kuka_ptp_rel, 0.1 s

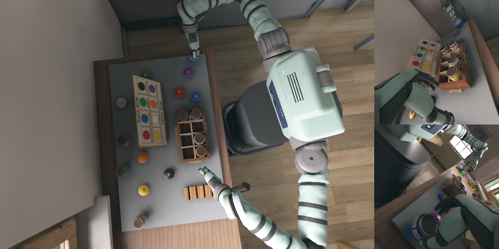R joints 4 76 25 115 150 -108 -25, 376 -369 97, 0 0 -100, 9 100 0, 60, tips 13 3 105, 18 75 105, 3 75 105. L joints 84 91 -56 123 125 -64 10, 474 199 165, 0 0 -100, -50 86 0, 59, tips 12 -3 104, 18 -75 105, 3 -75 105. Torso joints 140. Base. Camera 541 98 1105, -4 -14 -99, -96 27 0

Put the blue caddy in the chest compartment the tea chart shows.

R: PTP_REL {A1 -0.01, A2 -0.77, A3 -0.65, A4 0.00, A5 -1.02, A6 0.22, A7 -0.52}
R: GRIP(60.1)
L: GRIP(59.9)
